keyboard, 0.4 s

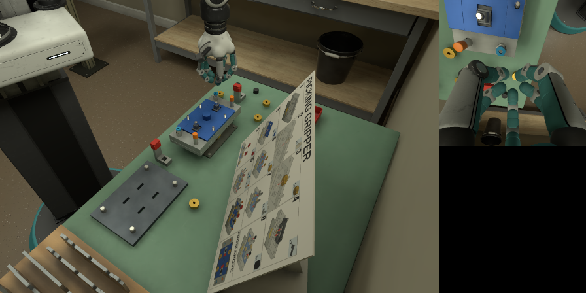R -19 529 782, -1 100 -1, -20 1 98, 23, tips 0 -22 144, 18 -6 144, 11 15 144, -11 15 144, -18 -6 144. Base. Camera 636, -1 73 68, 100 2 0

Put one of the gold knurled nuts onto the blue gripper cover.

> d7 f26 w40 q7 z9
